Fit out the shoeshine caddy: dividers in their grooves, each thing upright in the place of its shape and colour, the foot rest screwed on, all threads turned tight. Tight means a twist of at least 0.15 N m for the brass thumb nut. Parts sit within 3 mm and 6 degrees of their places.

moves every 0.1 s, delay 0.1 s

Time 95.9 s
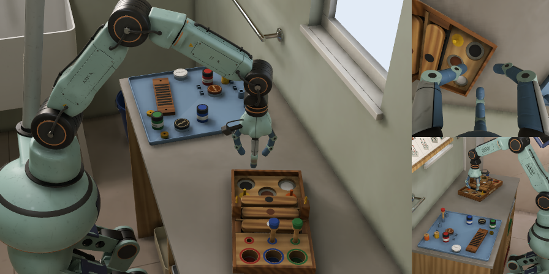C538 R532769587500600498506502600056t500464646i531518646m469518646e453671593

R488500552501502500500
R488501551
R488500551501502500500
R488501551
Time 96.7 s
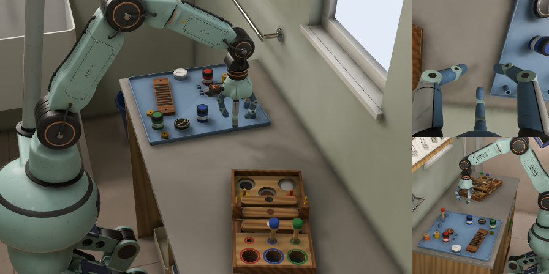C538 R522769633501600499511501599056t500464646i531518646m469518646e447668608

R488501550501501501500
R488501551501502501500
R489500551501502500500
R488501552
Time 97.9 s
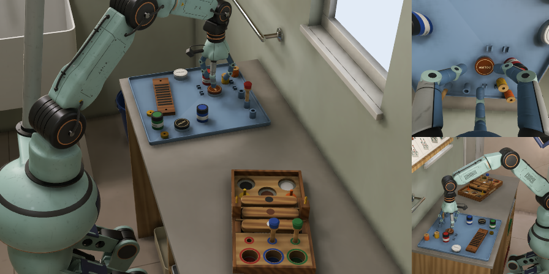C538 R507776696500600499518501598056t500464646i531518646m469518646e450682635

R499512502
R500505500
hold
hold
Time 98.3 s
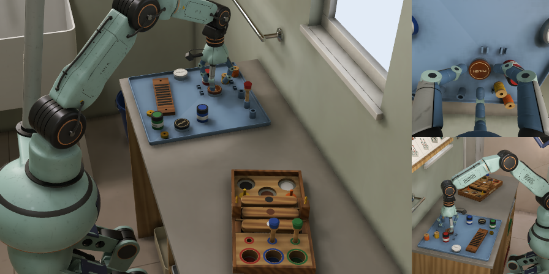C538 R506780698501600500518500598056t500464646i531518646m469518646e451684638

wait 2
R500505499t500498500i502501500m498501500
R499510499
R499511499
R500511500
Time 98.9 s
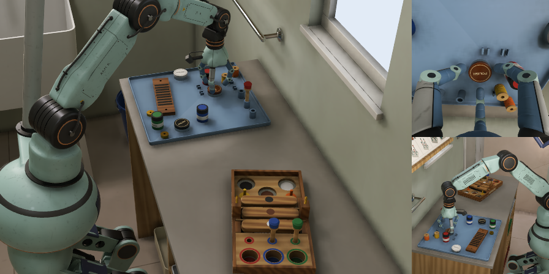C538 R506783697500600500518500598059t500462646i532519646m467518646e452685638

R500509500
R500506500
hold
hold
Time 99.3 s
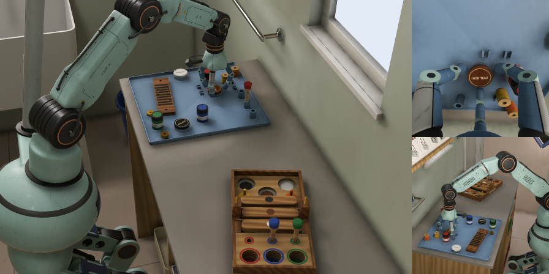C538 R506786697500600500518500598060t500462646i533519646m467519646e453686639

R500500500
hold
Rt500505500i495497500m505498500
Rt500501500i498499500m502500500
Rt500504500i494497499m506497499
Rt500504500i496498500m504498500
hold
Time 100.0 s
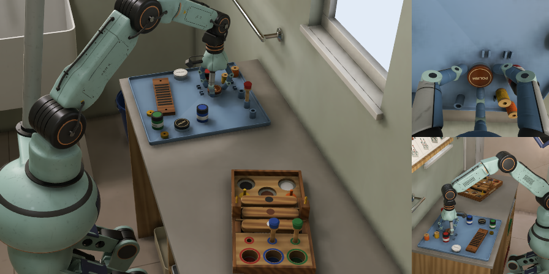C538 R506786697501600500518500598054t500464646i530517646m470518646e453686639

Rt500504501i497498501m503498501
Rt500500501i499500500m500499500
Rt500503499i495497498m504497498
Rt500507497i491495496m509495496
Rt500509497i489494496m511494496
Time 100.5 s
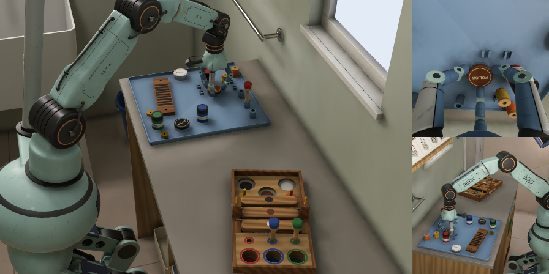C538 R506786697501600500518500598047t500468647i527515647m473516646e453686639

R500499500
R500491500
R501482498
R503471488500502500500
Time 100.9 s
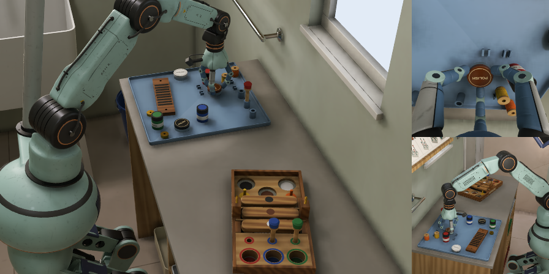C538 R506784697501600500518500598045t500469646i526515646m473515646e452686639

R506464477500504500500
R510468464500505500500
R513478454500506500500
R514488449500506500500
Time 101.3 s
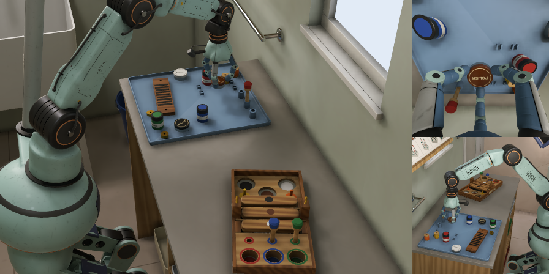C538 R510770685501600501524499597045t500469646i526515646m473515646e449678631

R514494448499506500500
R514498448499507501500
R514501448499507501500
R515502446499507500500
